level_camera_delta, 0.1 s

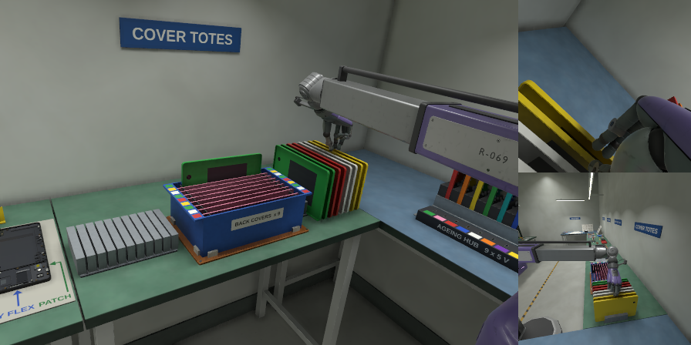R 281 350 1127, 12 99 -6, 83 -7 55, 10, tips 15 36 122, 23 60 122, 7 60 123, -8 31 78, -18 33 70. Base. Camera 539, 3 38 92, 100 -9 0

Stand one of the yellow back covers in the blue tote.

R499501500500500500501t500500500i500501500m500500500r500500500l501500500 B500500500
